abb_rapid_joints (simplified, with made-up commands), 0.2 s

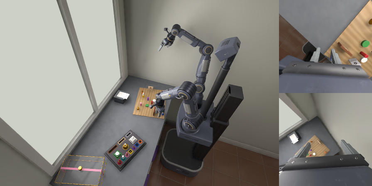R joints 2 6 22 62 -41 94 34, 462 -322 512, 41 -23 -88, -49 -87 0, 105. L joints -26 22 -9 125 -25 42 80, 346 136 111, 1 1 -100, 68 -73 0, 37. Torso joints 501. Base. Camera 211 963 1169, 26 -67 -70, -93 -36 0
T_ROB_R: MoveAbsJ [2.4,6.0,22.3,62.3,-41.2,94.4,34.4], v10, fine, tool0;
T_ROB_R: g_MoveTo 104.7;
T_ROB_L: MoveAbsJ [-25.6,21.7,-8.8,124.7,-25.0,42.5,79.6], v10, fine, tool0;
T_ROB_L: g_MoveTo 36.5;
Set_torso [500.6];
Set_base [0.0,0.0,0.0];

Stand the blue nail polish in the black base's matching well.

T_ROB_R: MoveAbsJ [2.4,6.0,22.3,62.2,-41.1,94.4,34.3], v10, fine, tool0;
T_ROB_L: MoveAbsJ [-32.7,25.6,-6.1,124.8,-24.0,41.5,86.9], v300, fine, tool0;
Set_base [0.0,-0.1,0.0];
